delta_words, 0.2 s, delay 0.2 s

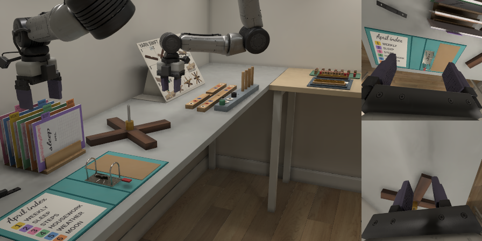R -44 380 1536, 0 100 0, 90 0 -44, 40. L -371 279 1034, 0 100 0, 44 0 90, 94. Base. Camera 518, -1 32 95, 100 2 0

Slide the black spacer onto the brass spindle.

R right 78 down 8 away 74 cw 1 L right 0 tipaway 0 B500500500
